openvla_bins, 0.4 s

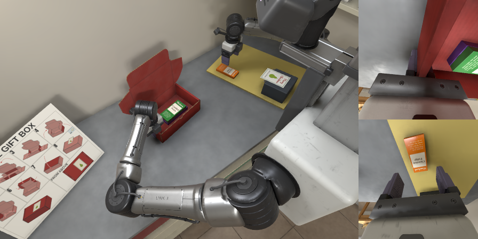R 251 -308 1091, 9 54 83, 64 -67 37, 76. L -112 58 995, 8 55 83, 71 -62 34, 9. Base. Camera 880, -8 -55 -83

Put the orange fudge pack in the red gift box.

129 150 168 128 127 127 191 128 128 128 128 128 128 0 128 128 128
